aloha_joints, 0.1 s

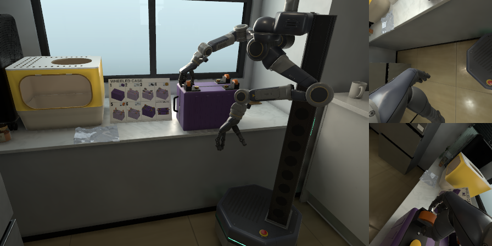R joints 19 91 -107 81 77 -39 26, 551 27 969, 0 0 -100, 71 70 0, 30, tips 15 15 124, 16 74 125, 6 45 63, -10 43 56, -22 42 51. L joints -13 -58 17 130 0 -63 -1, 128 306 812, -44 26 -86, -90 -4 44, 96, tips 15 12 123, 21 -106 124, 4 -106 125, -13 -107 122, -28 -104 102. Torso joints 633. Base. Camera -195 1326 1392, 45 -79 -41, -86 -51 3
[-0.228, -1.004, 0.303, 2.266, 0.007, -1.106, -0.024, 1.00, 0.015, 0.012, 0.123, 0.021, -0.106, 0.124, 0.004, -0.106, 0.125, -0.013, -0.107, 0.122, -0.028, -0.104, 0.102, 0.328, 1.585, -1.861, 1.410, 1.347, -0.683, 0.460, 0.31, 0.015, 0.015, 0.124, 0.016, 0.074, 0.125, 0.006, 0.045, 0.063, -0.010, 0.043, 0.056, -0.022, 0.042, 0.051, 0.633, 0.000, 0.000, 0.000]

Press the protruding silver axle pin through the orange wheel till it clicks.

[-0.227, -1.006, 0.304, 2.266, 0.008, -1.104, -0.024, 1.00, 0.015, 0.012, 0.123, 0.021, -0.106, 0.124, 0.004, -0.106, 0.125, -0.013, -0.107, 0.122, -0.028, -0.104, 0.102, 0.333, 1.591, -1.860, 1.425, 1.342, -0.687, 0.475, 0.11, 0.020, 0.052, 0.113, 0.018, 0.044, 0.116, 0.006, 0.044, 0.063, -0.010, 0.044, 0.055, -0.021, 0.042, 0.051, 0.633, 0.000, 0.000, 0.000]
